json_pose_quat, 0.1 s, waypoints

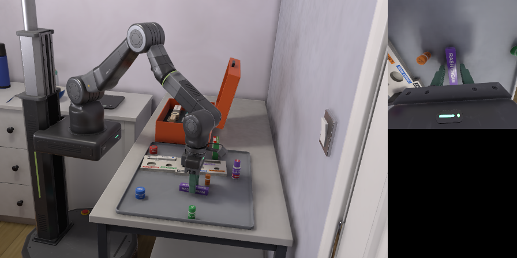R 610 -332 857, 0 0 -100, -2 -100 0, 37. Camera 800 -1412 1511, -17 91 -38, 98 21 6
{"arm": {"position": [0.610, -0.332, 0.857], "rotation": [0.001, -1.000, 0.008, -0.001], "gripper": 0.037}}

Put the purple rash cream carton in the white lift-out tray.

{"arm": {"position": [0.610, -0.332, 0.858], "rotation": [0.000, -1.000, 0.001, -0.002], "gripper": 0.034}}
